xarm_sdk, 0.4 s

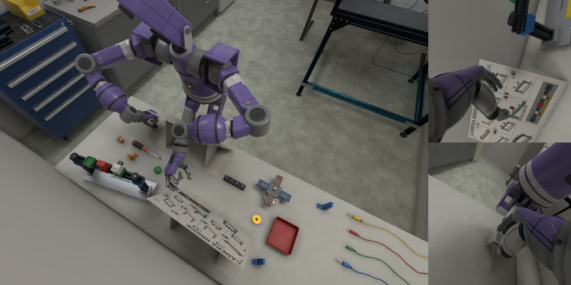R 251 -151 35, 0 0 -100, -99 16 0, 24, tips 16 29 123, 23 68 125, 6 68 125, -10 40 64. L 516 277 222, 20 59 -78, -95 32 0, 53, tips 15 -12 124, 23 -81 125, 6 -81 125, -10 -40 66. Base. Camera 725 544 1063, -45 -25 -85, -50 87 1
right.set_servo_cartesian([250.8, -151.2, 34.6, 179.8, 0.0, -99.0])
right.set_gripper_position(210)
right.move_thumb(15.5, 28.7, 123.4)
right.move_index(23.5, 67.5, 125.1)
right.move_middle(6.1, 67.5, 124.5)
right.move_ring(-10.0, 40.1, 63.5)
left.set_servo_cartesian([515.8, 277.1, 222.0, -179.6, 38.6, -108.5])
left.set_gripper_position(472)
left.move_thumb(14.6, -12.5, 124.2)
left.move_index(23.4, -80.6, 125.1)
left.move_middle(6.3, -81.0, 124.7)
left.move_ring(-9.9, -40.3, 66.0)
base.move(0.0, 0.0, 0.0)

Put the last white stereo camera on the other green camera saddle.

right.set_servo_cartesian([250.7, -151.3, 45.0, 179.8, 0.0, -99.0])
right.set_gripper_position(78)
right.move_thumb(18.9, 61.7, 109.1)
right.move_index(21.0, 47.7, 118.5)
right.move_middle(5.3, 49.4, 117.0)
right.move_ring(-10.0, 40.1, 60.0)
left.set_gripper_position(473)
left.move_thumb(14.7, -12.9, 124.2)
left.move_index(23.4, -80.2, 125.1)
left.move_middle(6.2, -80.5, 124.7)
left.move_ring(-9.9, -40.4, 65.9)
base.move(0.1, 0.0, 0.0)
